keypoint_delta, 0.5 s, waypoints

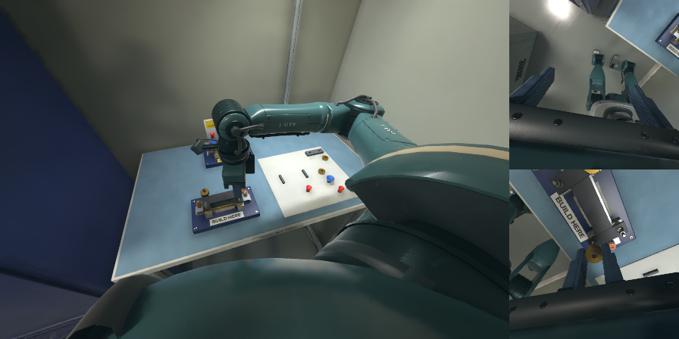R -45 370 286, 0 100 0, -3 0 100, 22. L -332 139 20, 0 100 0, 82 0 57, 110. Base. Head -34 46. Camera 476, 0 71 70, 100 0 0

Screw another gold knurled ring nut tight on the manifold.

R500505499499501523500501479 L500500500 B500500500 E501500
